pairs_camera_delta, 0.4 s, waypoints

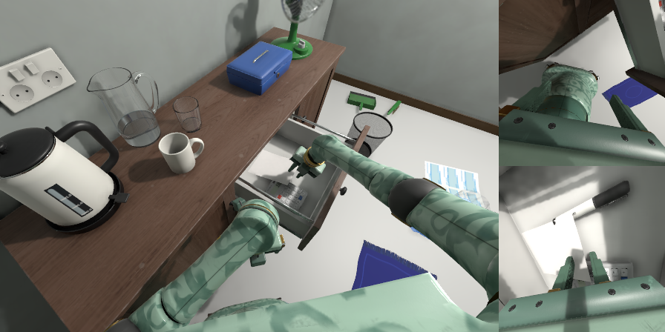R 180 24 830, -27 39 88, 78 62 -3, 30. L 11 227 547, 0 58 82, 98 -15 11, 110. Camera 742, 0 -58 -82

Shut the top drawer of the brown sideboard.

R: position x=+30 y=-69 z=-139 rotation rx=+7.7 ry=-9.6 rz=+6.8 | L: position x=+0 y=+0 z=+0
